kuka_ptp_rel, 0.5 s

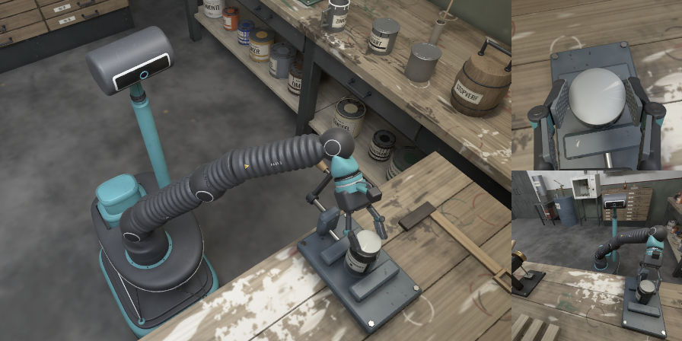R joints -45 37 24 -37 85 45, 657 401 163, 75 -10 -65, -14 -99 0, 59. Torso joints 146. Camera 877 -62 990, -51 35 -79, 56 83 0

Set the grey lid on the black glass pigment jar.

PTP_REL {A1 -0.03, A2 -0.69, A3 1.37, A4 -0.13, A5 -0.62, A6 0.48}
GRIP(76.4)
